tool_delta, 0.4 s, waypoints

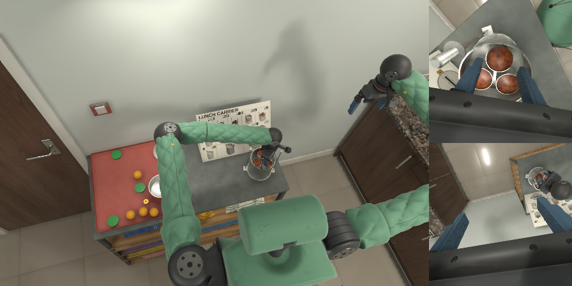R 593 917 699, 0 100 0, -97 0 -23, 110. L 330 1444 753, 8 100 -6, -55 0 -83, 56. Base. Camera 1611, 3 86 51, 100 -3 0

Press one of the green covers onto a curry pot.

R500500500500500500500 L480515402500500500500 B500499500
